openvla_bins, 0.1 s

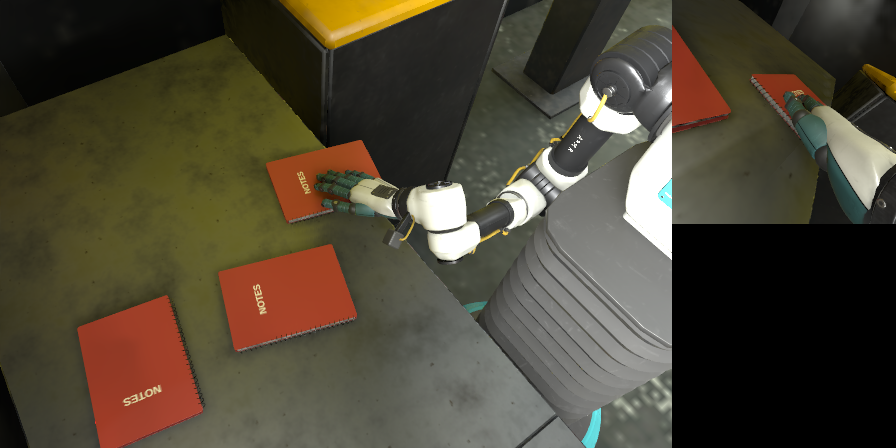R 34 -3 1031, -29 47 83, -72 -68 13, 31, tips 55 104 74, 27 143 96, 5 157 98, -17 148 94, -40 123 85. Camera 1730, 4 -55 -83

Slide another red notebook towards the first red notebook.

129 126 125 128 128 128 40 128 128 128 128 128 128 128 128 128 128 128 128 128 128 128
